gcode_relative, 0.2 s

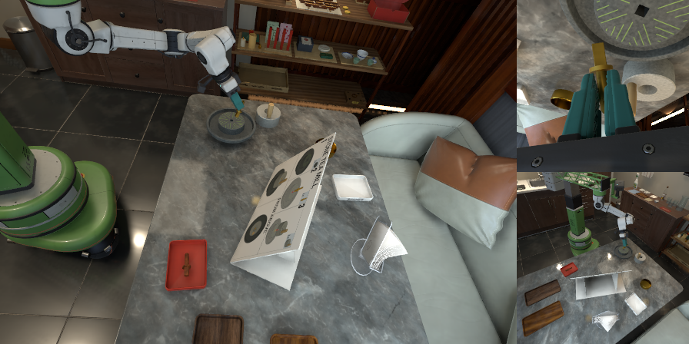R 829 -232 160, 45 -20 -87, -6 97 -25, 11. Base. Camera 506 -1004 805, 33 54 -78, 92 -37 13

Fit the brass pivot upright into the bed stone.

G91 G1 X-9.1 Y12.6 Z-3.8 A4.9 B-11.3 C-7.0 S0.0
